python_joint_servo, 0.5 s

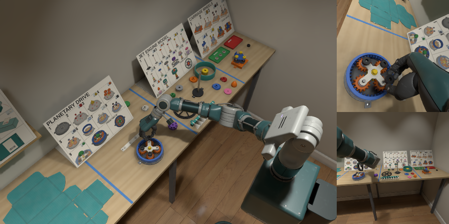R joints 53 25 -47 57 78 -64 -45, 663 -106 93, -6 4 -100, 53 85 0, 16, tips 15 31 124, 24 64 126, 6 61 125, -11 43 56, -22 41 51. Torso joints 829. Base. Camera 131 522 1351, 34 -51 -79, -84 -55 0
arm.servo_j([0.931, 0.438, -0.827, 0.987, 1.353, -1.123, -0.778])
arm.gripper.move(0.016)
arm.move_thumb(0.015, 0.031, 0.124)
arm.move_index(0.024, 0.064, 0.126)
arm.move_middle(0.006, 0.061, 0.125)
arm.move_ring(-0.011, 0.043, 0.056)
arm.move_little(-0.022, 0.041, 0.051)
torso.move(0.829)
base.move(0.000, 0.000, 0.000)

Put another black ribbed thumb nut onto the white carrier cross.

arm.servo_j([0.916, 0.416, -0.828, 0.954, 1.348, -1.098, -0.803])
arm.gripper.move(0.001)
arm.move_thumb(0.016, 0.042, 0.121)
arm.move_index(0.022, 0.055, 0.123)
arm.move_middle(0.006, 0.059, 0.124)
arm.move_ring(-0.011, 0.043, 0.055)
arm.move_little(-0.021, 0.041, 0.052)
